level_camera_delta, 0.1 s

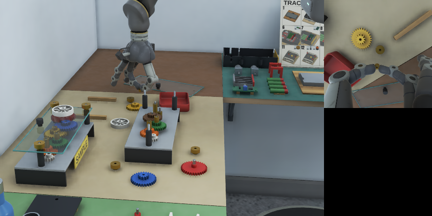R -72 563 1577, 1 100 0, -69 1 72, 6, tips 0 -18 158, 30 110 168, 0 11 160, -30 110 168. Base. Camera 603, 0 37 93, 100 -1 0

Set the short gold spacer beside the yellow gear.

R499524503501508501494t500503498i500499501m500497498r500500500 B500500500
